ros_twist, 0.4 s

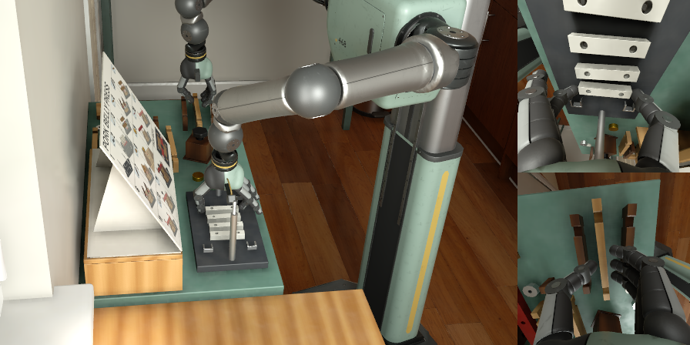R 331 -490 69, -10 -14 -98, -95 30 6, 19, tips 0 -19 145, 23 17 146, 0 17 146, -23 18 146. L 453 -2 40, -9 -20 -98, 96 -27 -3, 80, tips 0 52 146, 23 -85 142, 0 -46 147, -23 -85 142. Base. Camera 1033 1304 1078, -38 -74 -55, -91 42 6

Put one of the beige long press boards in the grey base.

right_twist: {linear: {x: 0.000, y: 0.000, z: 0.000}, angular: {x: 0.00, y: 0.00, z: 0.00}}
right_gripper: {position: 0.019}
right_thumb: {thumb_x: 0.000, thumb_y: 0.000, thumb_z: 0.000}
right_index: {index_x: 0.000, index_y: 0.000, index_z: 0.000}
right_middle: {middle_x: 0.000, middle_y: 0.000, middle_z: 0.000}
right_ring: {ring_x: 0.000, ring_y: 0.000, ring_z: 0.000}
left_twist: {linear: {x: 0.000, y: 0.000, z: 0.000}, angular: {x: 0.00, y: 0.00, z: 0.00}}
left_gripper: {position: 0.085}
left_thumb: {thumb_x: 0.000, thumb_y: 0.006, thumb_z: -0.001}
left_index: {index_x: 0.000, index_y: -0.023, index_z: -0.013}
left_middle: {middle_x: 0.000, middle_y: -0.006, middle_z: 0.000}
left_ring: {ring_x: 0.000, ring_y: -0.023, ring_z: -0.013}
cmd_vel: {linear: {x: 0.000, y: 0.000}, angular: {z: 0.000}}
